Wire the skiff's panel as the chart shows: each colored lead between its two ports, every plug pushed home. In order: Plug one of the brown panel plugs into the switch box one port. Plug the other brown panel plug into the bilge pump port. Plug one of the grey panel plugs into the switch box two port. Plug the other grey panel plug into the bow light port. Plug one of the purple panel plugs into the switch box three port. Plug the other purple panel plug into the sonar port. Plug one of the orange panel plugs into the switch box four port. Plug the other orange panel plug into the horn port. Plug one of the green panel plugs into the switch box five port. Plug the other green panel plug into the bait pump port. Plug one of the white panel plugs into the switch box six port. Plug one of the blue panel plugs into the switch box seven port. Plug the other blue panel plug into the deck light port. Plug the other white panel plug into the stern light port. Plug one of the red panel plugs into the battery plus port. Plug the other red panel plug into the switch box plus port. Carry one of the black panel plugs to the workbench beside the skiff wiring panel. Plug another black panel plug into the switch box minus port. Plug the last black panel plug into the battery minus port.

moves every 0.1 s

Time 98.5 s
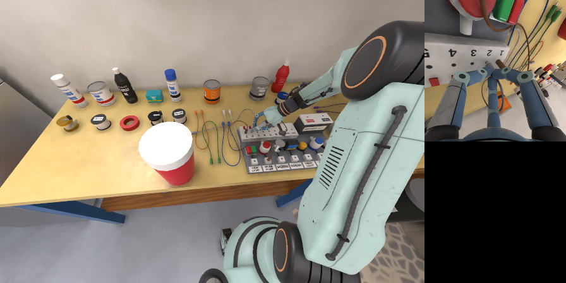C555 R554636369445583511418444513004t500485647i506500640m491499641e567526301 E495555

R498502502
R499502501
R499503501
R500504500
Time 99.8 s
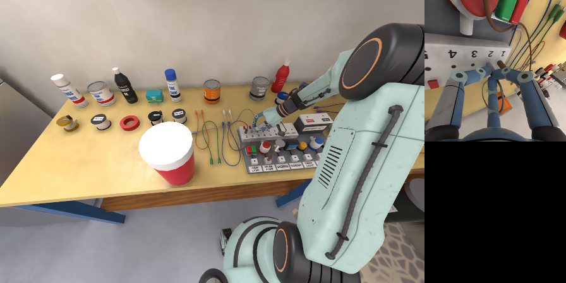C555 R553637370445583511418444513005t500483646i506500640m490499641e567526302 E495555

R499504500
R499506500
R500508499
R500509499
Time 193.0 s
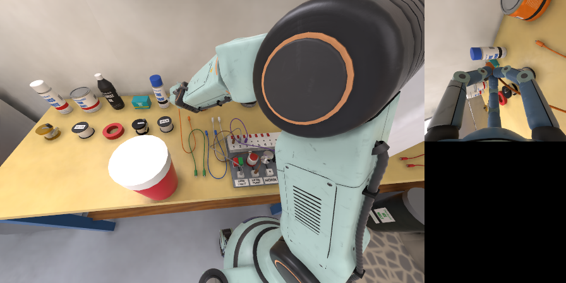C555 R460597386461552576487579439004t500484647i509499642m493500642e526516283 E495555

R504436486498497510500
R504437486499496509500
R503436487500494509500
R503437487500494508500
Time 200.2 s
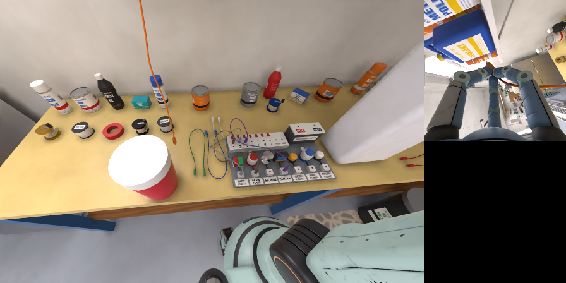C555 R465478359427508568453566442004t500484647i509499642m494500642e552503246 E495555

hold
B498499500
B490495500
B478487501
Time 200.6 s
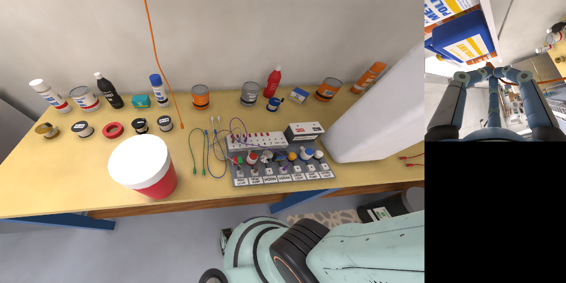C555 R465479360427508568453566441004t500484647i509499642m494500642e552503246 E495555

B468481502
B467481502
B475486501
hold
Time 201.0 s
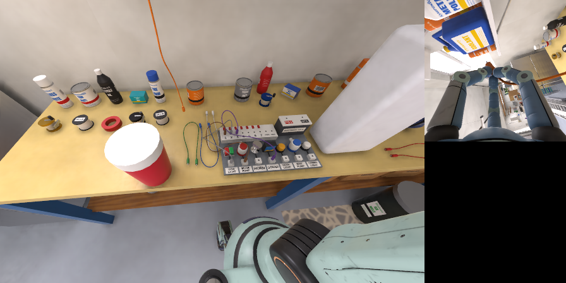C555 R465477359427507568453567442004t500484647i509499642m494500642e551504249 E495555

hold
hold
hold
hold
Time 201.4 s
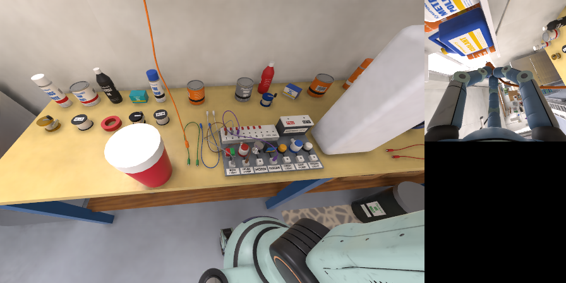C555 R465478359427508568453566442004t500484647i509499642m494500642e552503246 E495555

hold
hold
hold
hold
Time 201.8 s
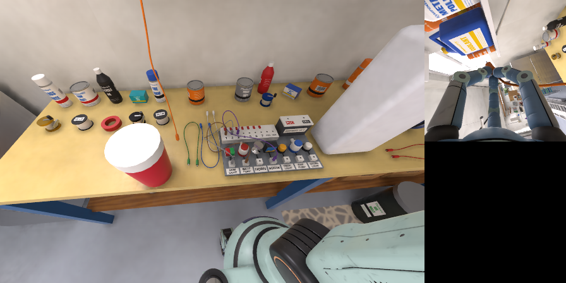C555 R465478359427508568453566442004t500484647i509499642m494500642e552503246 E495555

hold
hold
hold
hold
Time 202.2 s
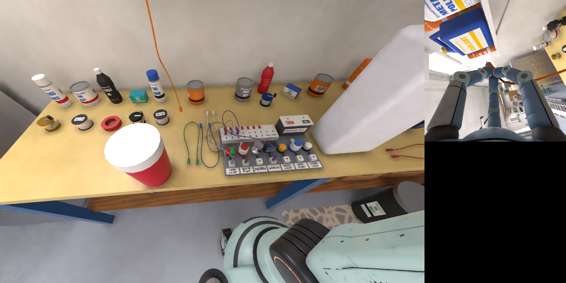C555 R465478359427508568453566442004t500484647i509499642m494500642e552503246 E495555

hold
hold
hold
R497500500
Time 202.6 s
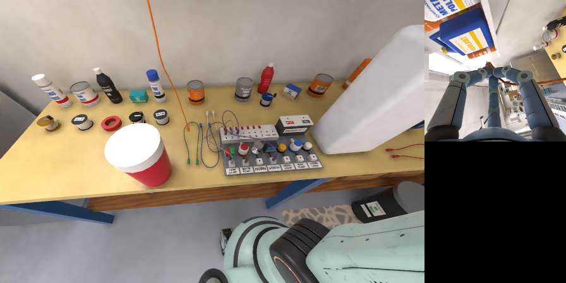C555 R465478359427508568453566442004t500484647i509499642m494500642e552503246 E495555

R494500500500499500500
R489500500500498500500
R483500500500497500500
R477500501500496501500
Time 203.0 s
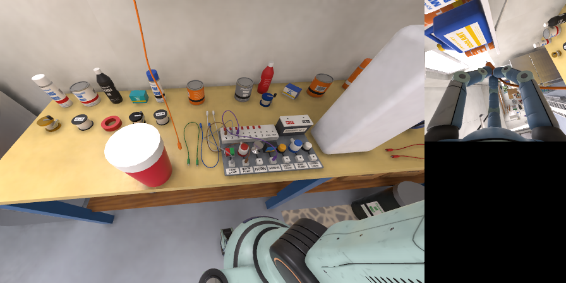C555 R459478359425508565455566440004t500484647i509499642m494500642e551504249 E495555

R473500501500495501500
R469500501500494501500
R466500501500494501500
R465500501501495501500
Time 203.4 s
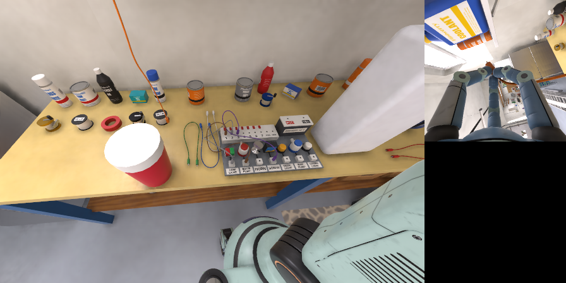C555 R445478360419507559459566437004t500484647i509499642m494500642e545505256 E495555

R465499500501495501500
R466499500501495501500
R466500500501495502500
R466500501501495502500
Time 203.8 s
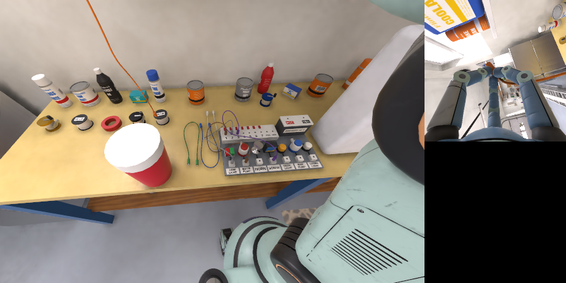C555 R430478360415505553463566435004t500484647i509499642m493500642e537507264 E495555

R466501501501495502500
R468505501501496501500
R470510502500496500500
R474520503498497499500
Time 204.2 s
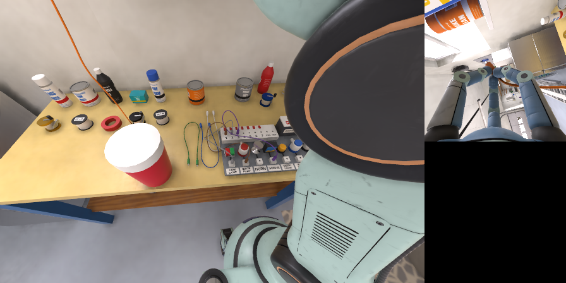C555 R416482361412505548467566433004t500484647i509499642m493500642e528511272 E495555

R478531505497498497500
R483543507495499495500
R488552508493499493500
R493559508492500492500
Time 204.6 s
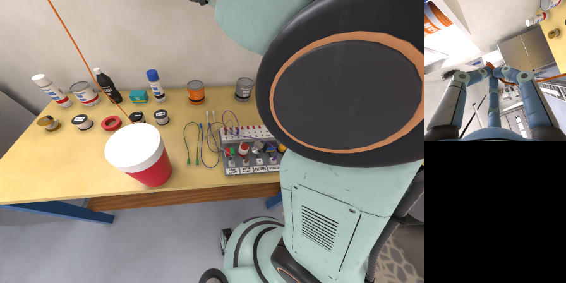C555 R410502364412516545473562427004t500484647i509499642m493500642e524513275 E495555

R498562509491501491500
R508558508490501491500
R518554506490502492500
R530548504488504493500
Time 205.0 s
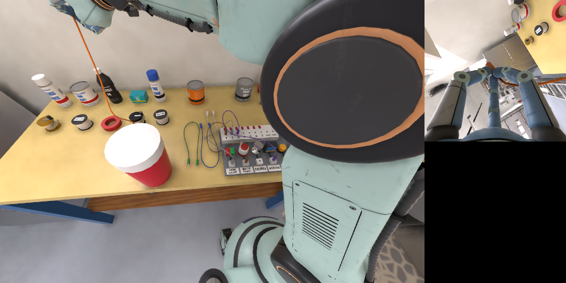C555 R415527367416532544478554419004t500484647i509499642m493500642e525513275 E495555

R539543503486505493500
R548538502485506493500
R555536501484507494500
R559535500482509495500
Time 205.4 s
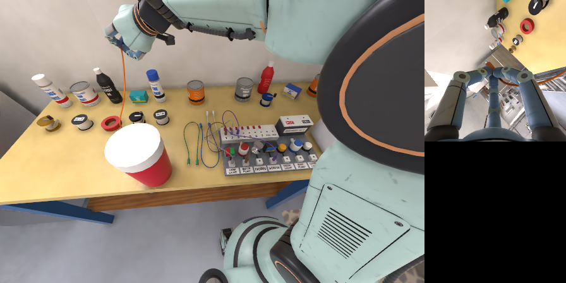C555 R436544367424549543473536411004t500484647i509499642m493500642e534510271 E495555

R559534500481510495500
R557534501481510496500
R557534501481511496500
R559534501481513496500
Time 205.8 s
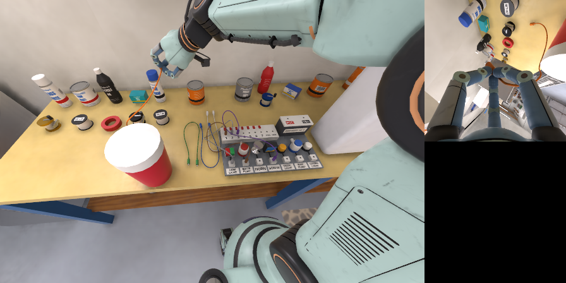C555 R462560367433564538460512409004t500484647i509499642m493500642e541507267 E495555

R559534501481513497500
R558534501480514498500
R558535501480515498500
R559535501480516499500
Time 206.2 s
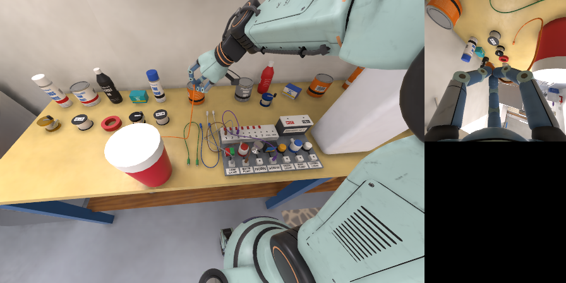C555 R488575367441575532441487420004t500484647i509499642m494500642e546507266 E495555

R559535502480516499500
R559535502480516500500
R559536502479517500500
R556537502479517501500
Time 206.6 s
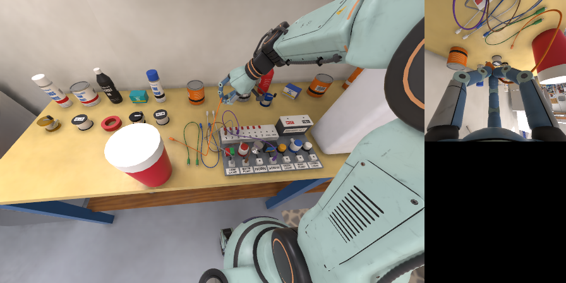C555 R513591367447582521425465444004t500484647i509499642m494500642e549508272 E495555

R554539503479517502500
R550543503479516502500
R545547503480514502500
R537549503482512502500
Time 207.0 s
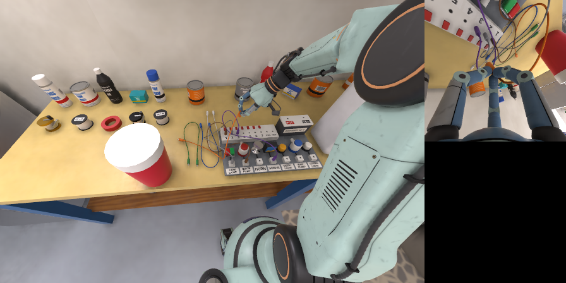C555 R534610368446584508417449476004t500484647i509499642m494500642e555514286 E495555

R529548503484509502500
R520542502487506501500
R512534501491504501500
R506524501495502500500
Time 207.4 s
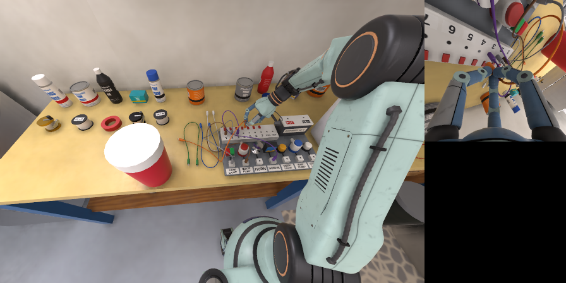C555 R542627369444583498417444492004t500484647i509499642m494500642e561524300 E495555

R502515500497500500500
R500507500
hold
hold
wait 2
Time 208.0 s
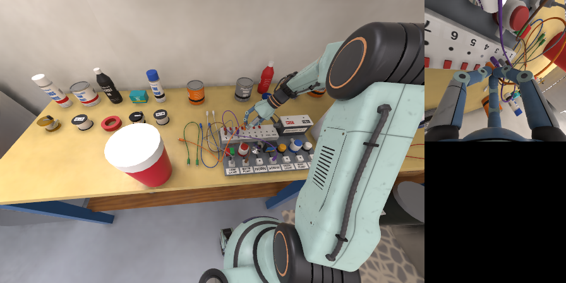C555 R542630369444583496417444493004t500484647i509499642m494500642e562526303 E495555

hold
hold
R501505499
R502509499499500501500
R502512499
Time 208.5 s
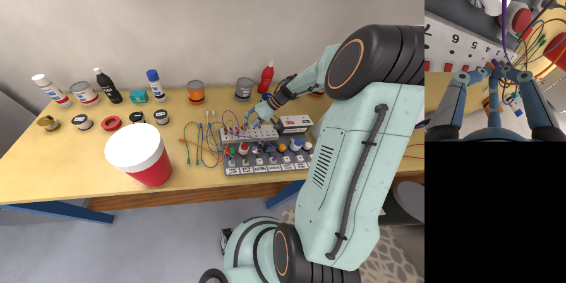C555 R542632368444582495418443493004t500484647i509499642m494500642e562527304 E495555

R501512500
R500508500
R498504501
R498502501
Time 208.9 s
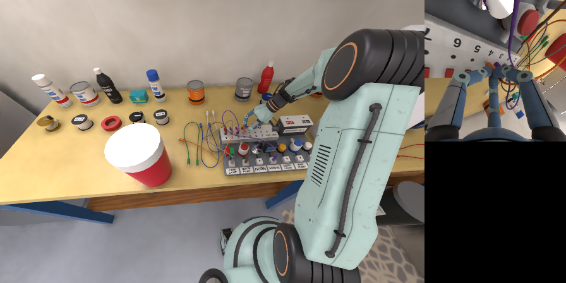C555 R542636369444582495418443493004t500484647i509499642m494500642e563529306 E495555

R498502501
R498503501
R499504501
R500505500
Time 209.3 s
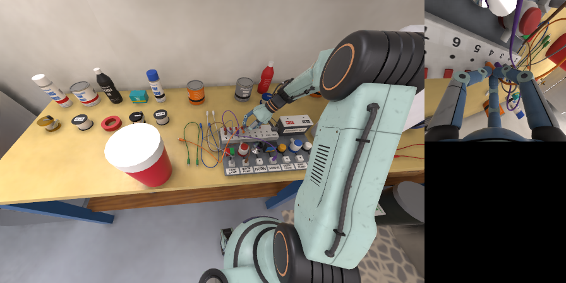C555 R542637369443582495418443493004t500485647i509500642m493500642e562529306 E495555

R500505500
R500505500t500500499
Rt500499498
hold
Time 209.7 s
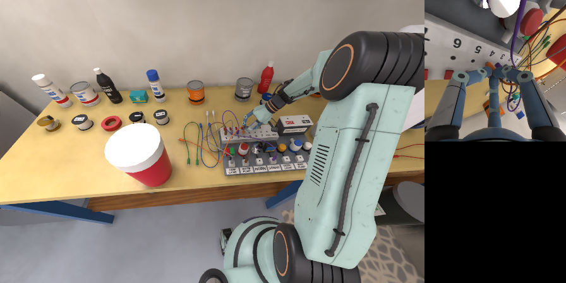C555 R542637369443582496418443493004t500484646i508500642m493501642e563530307 E495555

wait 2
Rt500500501
hold
R501505500
R502507500
R502509500500501500500
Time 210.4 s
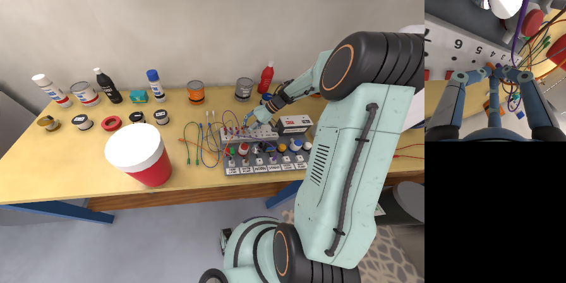C555 R542637369443582496418443493005t500484646i508501642m493501642e563530307 E495555

R502510501
R501508501
R500506500
hold
hold
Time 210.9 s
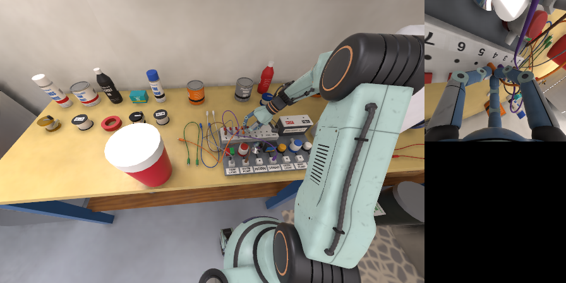C555 R543639369443582496418443494005t500484646i508502642m493502642e563531308 E495555

Rt500494500i513511505m485511505
Ri515513505m483513505
R499504500i517514506m481514506
Ri508506502m491506502
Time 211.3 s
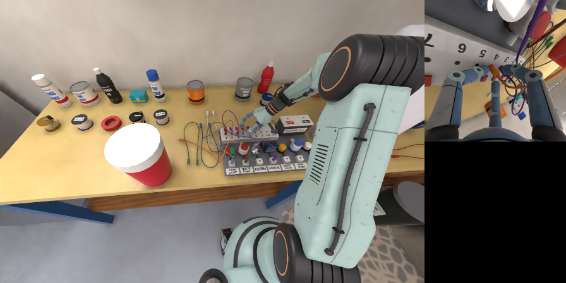C555 R543640369443582496418443494033t500478646i522514647m478514647e563531308 E495555

R500497500i500499500m500499500
R501497500i496497499m504497499
R502494500m504497499
R505490501
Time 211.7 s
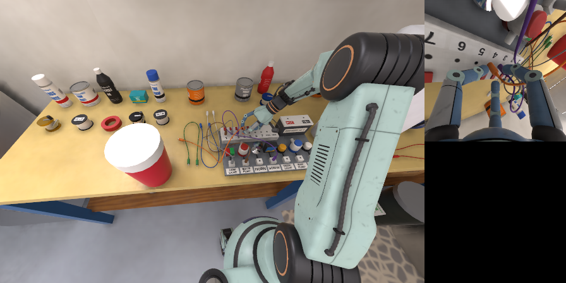C555 R543638369443582496418443494029t500478646i520512647m480512647e563530307 E495555

R509482501500499500500
R511474501501498501500
R510468500505494501500
R505465500509488500500
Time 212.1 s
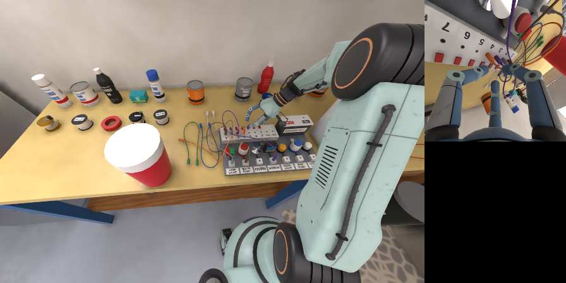C555 R547626369443582497419443485028t500478646i519511647m481511646e564527303 E495555

R495465499513483500500
R484469499517478501500
R474474498519475501500
R467481497520475501500
